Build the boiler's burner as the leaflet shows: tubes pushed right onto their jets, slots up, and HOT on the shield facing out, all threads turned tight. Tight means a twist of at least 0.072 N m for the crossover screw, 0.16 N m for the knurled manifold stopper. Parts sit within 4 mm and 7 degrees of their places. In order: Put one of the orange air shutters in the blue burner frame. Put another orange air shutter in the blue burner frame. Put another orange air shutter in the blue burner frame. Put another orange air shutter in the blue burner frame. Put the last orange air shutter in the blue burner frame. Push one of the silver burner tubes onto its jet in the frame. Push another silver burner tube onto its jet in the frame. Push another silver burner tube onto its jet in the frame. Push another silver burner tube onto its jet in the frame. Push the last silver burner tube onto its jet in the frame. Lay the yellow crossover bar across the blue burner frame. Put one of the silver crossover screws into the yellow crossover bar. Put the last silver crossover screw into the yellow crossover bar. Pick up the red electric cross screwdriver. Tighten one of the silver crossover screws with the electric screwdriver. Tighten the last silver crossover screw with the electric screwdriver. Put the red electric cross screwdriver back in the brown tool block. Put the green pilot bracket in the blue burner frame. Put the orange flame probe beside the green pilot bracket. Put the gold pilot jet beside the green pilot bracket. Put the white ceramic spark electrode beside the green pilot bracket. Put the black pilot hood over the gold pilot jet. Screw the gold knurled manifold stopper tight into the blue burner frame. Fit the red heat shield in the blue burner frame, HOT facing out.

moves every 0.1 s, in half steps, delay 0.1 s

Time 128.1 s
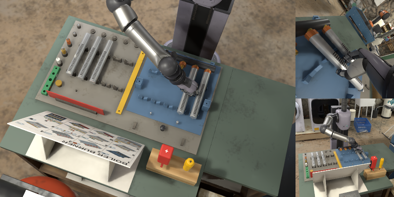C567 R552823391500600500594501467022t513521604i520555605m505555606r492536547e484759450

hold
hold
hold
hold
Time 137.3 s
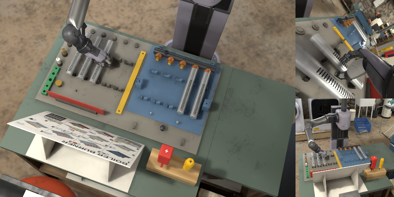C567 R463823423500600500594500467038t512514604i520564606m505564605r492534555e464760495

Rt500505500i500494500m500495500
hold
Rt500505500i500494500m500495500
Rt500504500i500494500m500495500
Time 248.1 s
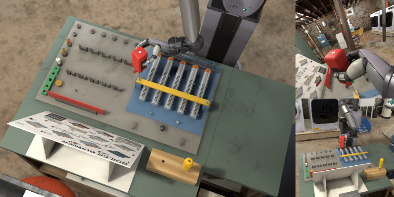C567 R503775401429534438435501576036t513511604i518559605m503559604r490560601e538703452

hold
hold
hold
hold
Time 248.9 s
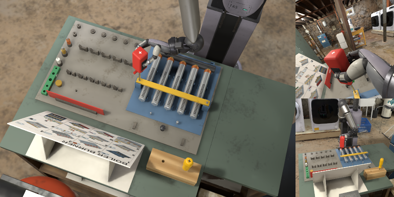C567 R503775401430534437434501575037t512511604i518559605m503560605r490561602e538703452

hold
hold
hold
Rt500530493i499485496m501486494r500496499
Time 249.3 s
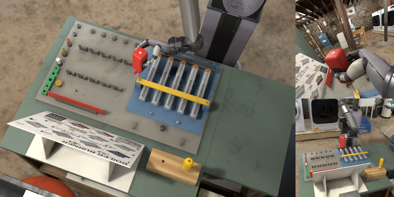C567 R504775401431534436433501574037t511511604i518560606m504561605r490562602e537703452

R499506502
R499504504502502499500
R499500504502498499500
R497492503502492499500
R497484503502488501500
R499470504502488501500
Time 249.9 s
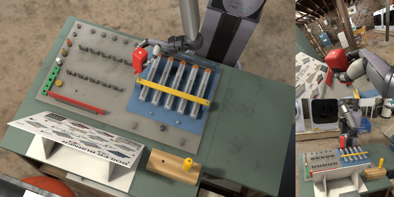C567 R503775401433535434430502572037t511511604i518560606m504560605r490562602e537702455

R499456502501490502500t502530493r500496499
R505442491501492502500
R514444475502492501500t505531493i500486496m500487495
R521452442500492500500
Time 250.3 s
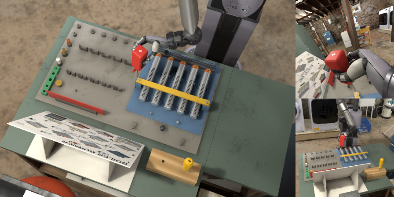C567 R503769400437535430426501567037t509510604i517559606m504560605r490562602e538698460

R528462410499488502500
R535476379499484502500
R542486358499480502500
R545494346500478500500t505531492
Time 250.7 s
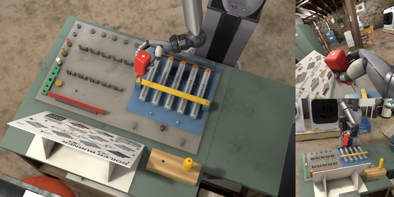C567 R507763386442535427422500562037t510511604i518559606m504560605r490561602e541700454

R549496341500476500500
R550498337500476500500
R550496337500476500500
R550496337500476500500
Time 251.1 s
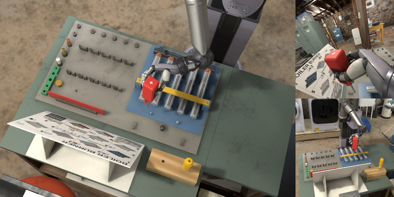C567 R514763360451536420415500553036t512511604i518559606m504560605r490561601e546709440

R549498339498474501500
R547502347498476501500
R544508357498478501500
R537516382500482500500
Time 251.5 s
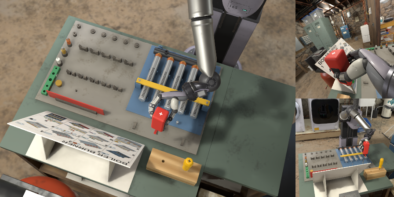C567 R521763334461535415409500541036t512511604i518559606m504560605r490561601e552723428

R529522408500484500500
R519526443
R511524470
R505516489498496501500
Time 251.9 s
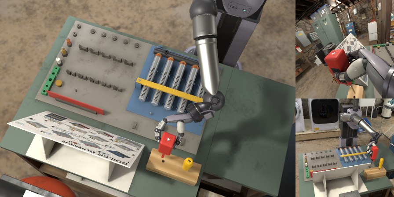C567 R525767319468536412406500535036t513511604i518559606m504560605r490561601e556736421

R502506499
hold
hold
hold
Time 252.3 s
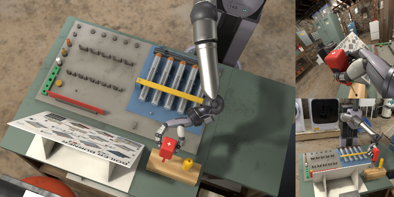C567 R526769318469535412406500533036t513511604i518559606m504560605r490561601e556737421

hold
hold
R501496504
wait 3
R501500502
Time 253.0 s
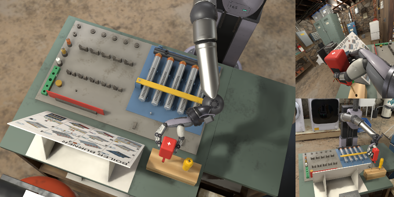C567 R525769318469535412406500533036t513511604i518559606m504560605r490561601e556737421

R501504502
R501510504
R501514504
R501514504
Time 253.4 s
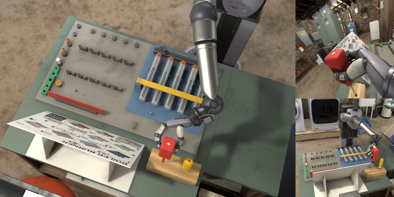C567 R525771318469535412406500533036t513511604i518559606m504560605r490561601e556737421

R501512502
R501512502
R503514503
R503514503
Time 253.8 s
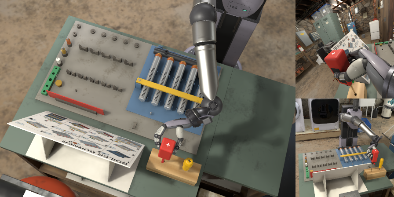C567 R525774318469535412406500533036t513511604i518559606m504560605r490561601e556739420

R503512503
hold
hold
R501498502
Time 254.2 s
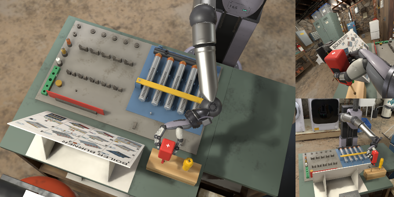C567 R525776318469535412406500533036t513511604i518559606m504560605r490561601e556740420

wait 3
R503508503
R503520503
R501540502
R501554502
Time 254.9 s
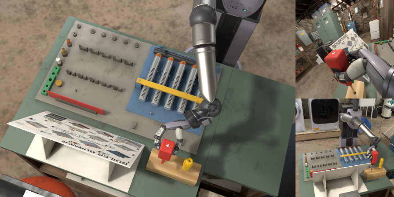C567 R525778318469535412406500533036t513511604i518559606m504560605r490561601e556742420

R501558502t504531492
R501554502
R501538502
R501524504
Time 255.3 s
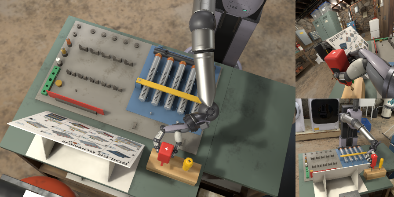C567 R525787318469535412406500533036t513511604i518559606m504559604r490560601e557748419

hold
R503502503
R503498503501500498500
hold
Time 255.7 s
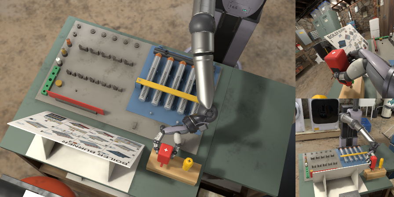C567 R525789318469535412406500533036t514511604i518559606m504559604r490560601e557749418

hold
R501496502
R501498502t501516498i500493499m500494498r500499500
Rt501500500i500499500m500499500r500499500
Rt500499500i500501500m500501500r500502500
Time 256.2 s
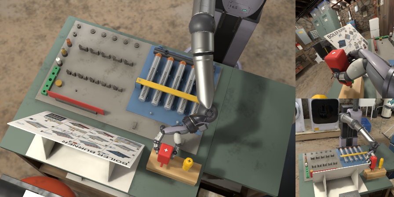C567 R525790318469536412406501533038t513509605i518560606m504560605r490560602e557749418

Rt500498500i500503500m500503500r500503500
Rt501498500i500504500m500504500r500505500
Rt501494499i500511499m500508500r500508500
Rt500489499i500517499m500516500r500515501
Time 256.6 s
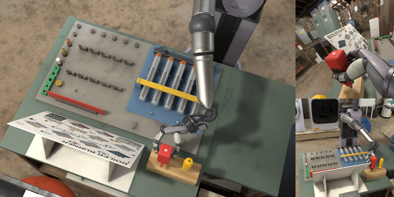C567 R525789319469535412406501533047t514506604i518565606m504565605r490566602e557749418

Rt499493500
Ri500507500m500509500
Rt499501500r500503500
hold
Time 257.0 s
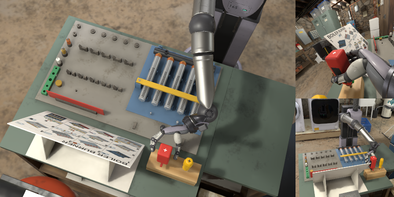C567 R525790319469536412406501533066t512500604i518578605m503578605r490579603e557749418

Rt500501500
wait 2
R504494507
R508492517
R511484532
R516480546
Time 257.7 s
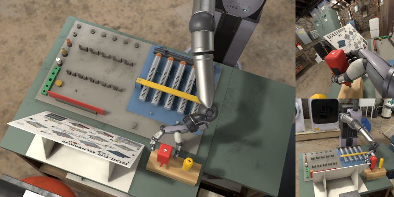C567 R526789320469536412406501533066t512500604i518578605m503578605r490579603e556745419

R519476556
R521476558
R519478549
R514484537
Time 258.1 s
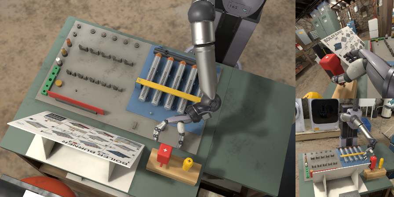C567 R529785329469535412406501533066t512500604i518578605m503578605r490579603e554734422

R508490523
hold
hold
hold
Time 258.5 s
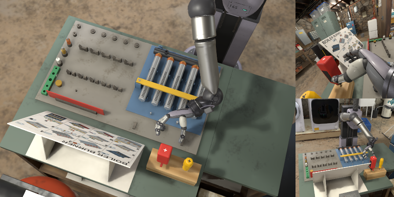C567 R529785331469536412406501533066t512500604i518578605m503578605r490579603e553731423

hold
B500496500
B500484500
B500468500
B500454500
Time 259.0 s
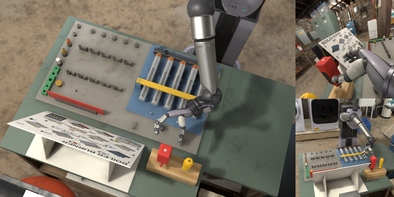C567 R526784333469536412406500533066t512500604i518578605m503578605r490579603e548731425

B499445500
B499443500
B500447500
B500458500
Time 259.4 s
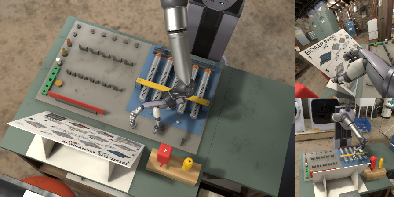C567 R502784341469536412406501533066t512500604i518578605m503578605r490579603e527731433

B500473500
hold
hold
hold
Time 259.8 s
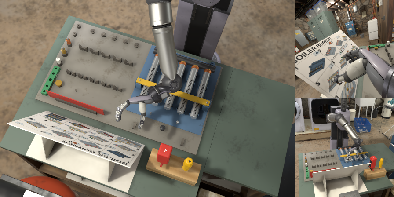C567 R496784343469536412406501533066t512500604i518578605m503578605r490579603e521731435

hold
hold
R497498503
hold
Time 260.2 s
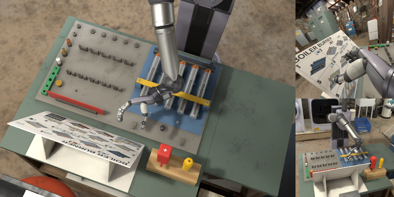C567 R496785343469536412406501533066t512500604i518578605m503578605r490579603e521731435

hold
hold
R499498502t500498500i500502500m500501500r500498500
Rt500495500i501506500m501504500r500480496
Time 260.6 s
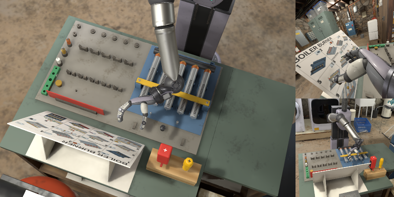C567 R497784343469536412406501533067t512499604i518579605m503579605r490578603e521731435

Rt500492500i502508500m501508501r501460478
Rt500492499i502508499m502509500r502461462
Rm501507500r501477462
hold
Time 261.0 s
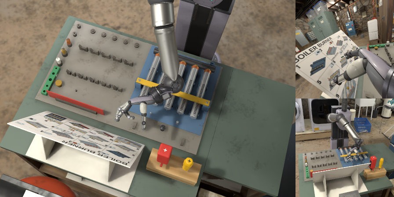C567 R496784343469536412406501533081t512491604i520589604m505588605r491534567e520731435

hold
Rr500500495
R501498504t500510501i500495501m500494500
R493500510504500499500t500516501i500488501m500488500
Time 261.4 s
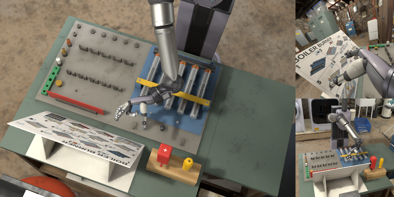C567 R496785343469536412406501533081t512492604i520588605m505588605r491534557e520731435

R480504519509500496500t500514501i500487501m500489500
R456510535518500495500t500512500i500489500m500489500
R432518553526500491500t500513500i500489500m500488500
R408524573537500488500t500512500i500490500m500488500
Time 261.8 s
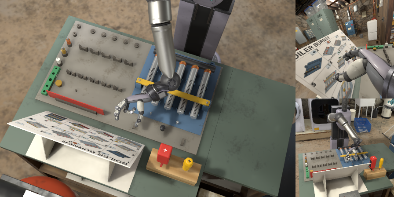C567 R491786348470543415406501533050t512510605i520572606m505573606r491534556e516728438

R389530586544500486500t500505500i500489500m500488500
R381532594549500483500t500503500i500495500m500495500
R376534597551500484500t500500499i500499500m500499500
R375536599551500482500t501509499i500496499m500497499r500500498
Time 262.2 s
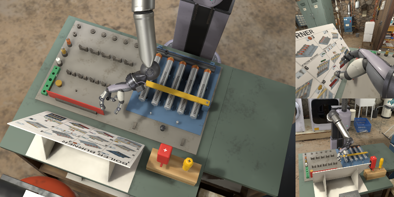C567 R473792362475565428406500533035t512516605i520563606m505563606r491534556e503722447

R373536598551500482500t500499500i500498500m500499500r500500499
R374536596551500482500t500505499i500495499m500496499
R374536596551500484500t500498500i500501500m500499500r500500501
R374538596551500484500i500501500
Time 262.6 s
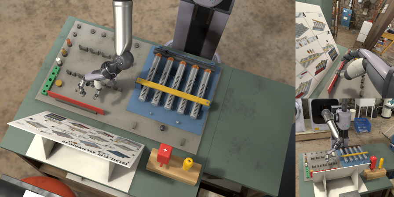C567 R452799378482584449406500533027t513520604i520559605m505560605r491534555e490723456

R374538596551500484500
R374538596551500484500m500501500
R376540595551498484500
R382542590549498483500
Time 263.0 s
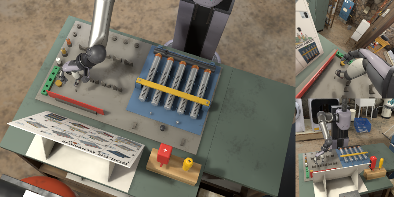C567 R432806394491596475406500534030t513518604i520561605m505561605r491534556e482729461

R392546583544498486500
R411548568537500488500
R435548552528500491500
R461540532
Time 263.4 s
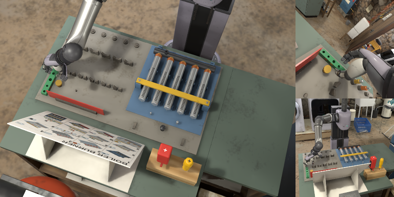C567 R417814407499600496406500533031t513518604i520561605m505561605r491534556e478741461

R480530517509500498500
R494518507
hold
hold
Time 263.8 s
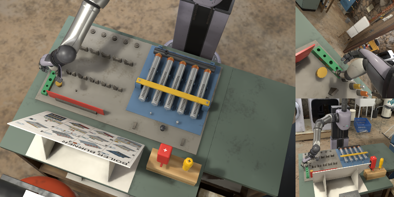C567 R414818409500600500406500533031t513518604i520561605m505561605r491534556e478746459

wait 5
R504498501
hold
hold
hold
R502504501
R502514501
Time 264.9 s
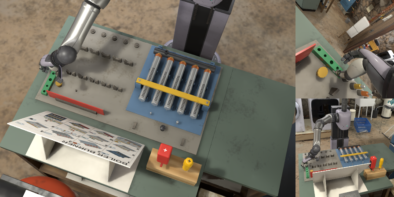C567 R414818409500600500406500533031t513518604i520561605m505561605r491534556e478746459

R502528501
R499540502
R499540502
R502532501
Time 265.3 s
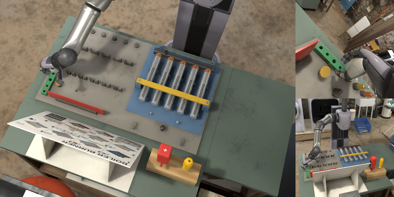C567 R414824409500600500406500533031t513518604i520561605m505561605r491534556e478750458

R502518501
hold
hold
hold
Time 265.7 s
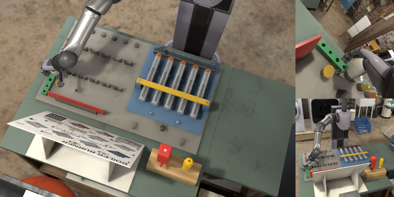C567 R414827409500600500406500533031t513518604i520561605m505561605r491534556e478752457

Rt500503500i500496500m500496500
Rt500504500i500495500
Ri500495500m500496500
Rt500503500m500495500
R504498501t500503500i500501500
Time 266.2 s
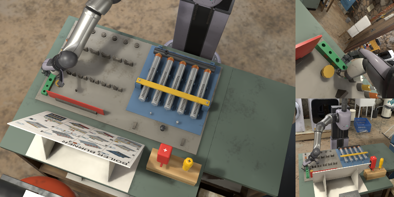C567 R414827409500600500406500533023t513522604i520557605m505557605r491534556e478752457

Rt500499500i500499500m501500500
Rt500508498i499494498m500497498r500500499
Rt501518494i499489497m500492496r500500497
Rt502524491i499487496m499488495
R502492501m499489496
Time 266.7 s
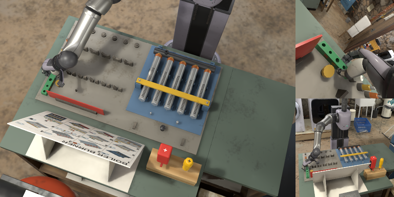C567 R414827409500600500406500533019t513524604i520555605m505555604r491534553e478752457

R502482501r500500498
R502464501r500500498
R504448501r500500498
R508428502500498500500r500500498
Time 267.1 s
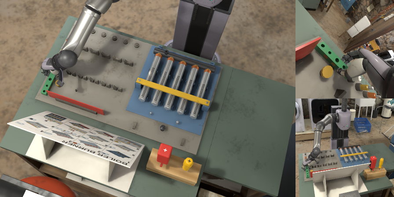C567 R414823409500600500406500533019t513524604i520555605m505555605r491534551e478749458

R516414501500494500500
R542414500500484500500r500501498
R571424498500474500500
R612448495500460500500e505398554
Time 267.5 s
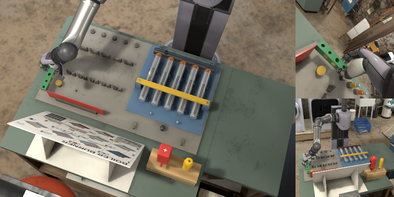C567 R418811408500600500404500527019t514524604i520556605m505555604r491534549e477737463

R642468492500448500500t501522492i498487496r500501498
R667484486500440500500
R676494481501436498500
R679498473501434498500
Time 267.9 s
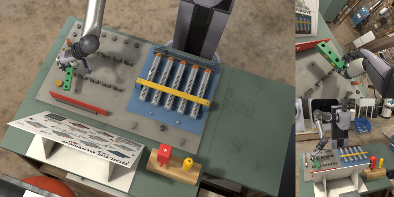C567 R442807406499600500400499497019t513524604i520555605m505555605r491535547e480723470

R679500467501432498500
R676498456501432498500
R674498447501432498500
R669498437500432500500
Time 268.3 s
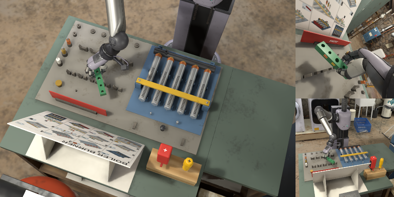C567 R469807399500600500408500461019t513524604i520555605m505555605r491535547e485717469

R664498429500432500500
R661498420500432500500
R657498411501434498500
R653498403501434498500
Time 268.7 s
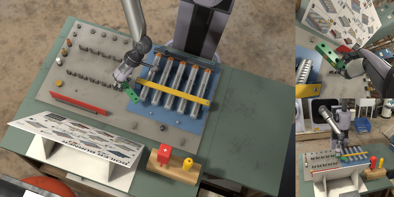C567 R495807387499600500429500430019t513524604i520555605m505555605r491535547e492716460

R646500399499436498500
R634510404498440499500
R616522415498448499500
R588538434498460499500
